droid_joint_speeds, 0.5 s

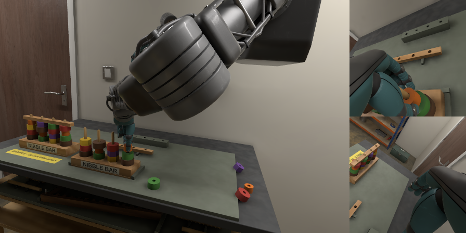R joints 33 24 -28 129 21 -112 39, 483 -148 403, 0 0 -100, 100 0 0, 96, tips 15 -12 123, 21 106 124, 4 106 125, -13 107 122. L joints 27 51 -62 109 56 -43 -11, 416 124 118, -2 -1 -100, -49 87 0, 23, tips 15 -27 124, 24 -64 125, 6 -65 125, -10 -43 56. Torso joints 730. Base. Camera 94 735 400, 24 -94 -23, -96 -26 7

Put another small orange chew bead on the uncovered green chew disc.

[0.00, 0.00, 0.00, 0.00, 0.00, 0.00, 0.00, 0.00, 0.000, 0.000, 0.000, 0.000, 0.000, 0.000, 0.000, 0.000, 0.000, 0.000, 0.000, 0.000, 0.00, -0.01, -0.02, -0.04, 0.00, 0.03, -0.02, 0.57, -0.001, 0.025, 0.002, 0.001, -0.026, 0.002, 0.000, -0.023, 0.003, 0.000, 0.002, 0.010, 0.000, 0.000, 0.000, 0.000]
